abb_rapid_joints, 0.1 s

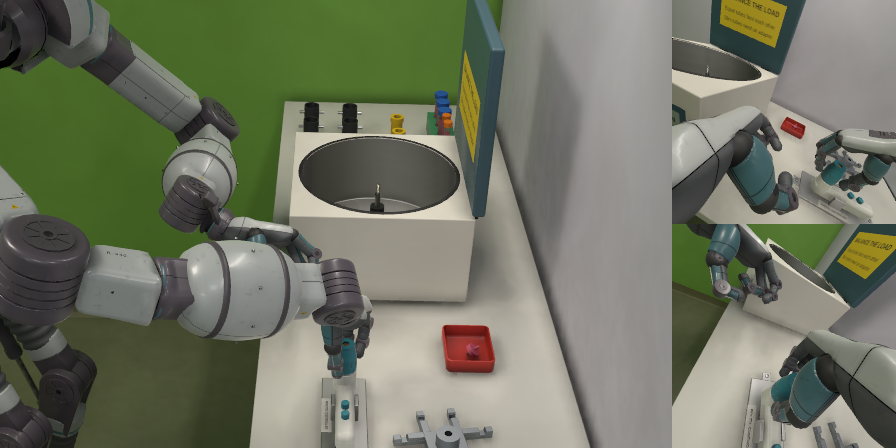R joints 97 37 -100 78 117 -48 -59, 759 -90 97, 0 0 -100, 8 100 0, 44, tips 21 26 153, 30 90 154, 5 90 154. L joints 50 35 -66 125 -15 -86 139, 634 11 146, 61 -50 -61, -63 -77 0, 24, tips 24 -28 133, 25 -89 135, 9 -54 93. Torso joints 511. Base. Camera 1110 -1410 1215, -23 82 -53, 96 29 3
T_ROB_R: MoveAbsJ [97.4,36.7,-99.8,78.5,117.3,-47.7,-59.2], vmax, fine, tool0;
T_ROB_R: g_MoveTo 43.5;
T_ROB_R: Set_thumb [21.1,26.1,152.9];
T_ROB_R: Set_index [29.5,89.9,154.5];
T_ROB_R: Set_middle [5.5,90.1,154.4];
T_ROB_L: MoveAbsJ [50.3,34.6,-66.2,124.7,-15.2,-86.4,139.2], vmax, fine, tool0;
T_ROB_L: g_MoveTo 23.6;
T_ROB_L: Set_thumb [24.1,-27.5,133.4];
T_ROB_L: Set_index [24.8,-89.2,134.9];
T_ROB_L: Set_middle [8.6,-53.9,92.7];
Set_torso [511.5];
Set_base [0.0,0.0,0.0];

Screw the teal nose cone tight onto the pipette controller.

T_ROB_R: MoveAbsJ [95.4,30.8,-96.0,67.5,123.0,-66.2,-85.0], vmax, fine, tool0;
T_ROB_R: g_MoveTo 43.4;
T_ROB_R: Set_thumb [20.9,25.8,152.9];
T_ROB_R: Set_index [29.6,90.5,154.5];
T_ROB_R: Set_middle [5.5,90.5,154.4];
T_ROB_L: MoveAbsJ [50.1,34.7,-66.2,124.5,-15.2,-86.2,139.3], vmax, fine, tool0;
T_ROB_L: Set_thumb [24.1,-27.5,133.6];
T_ROB_L: Set_index [24.8,-89.3,134.8];
T_ROB_L: Set_middle [8.6,-54.0,91.9];
Set_torso [512.5];
Set_base [-0.1,0.0,0.0];
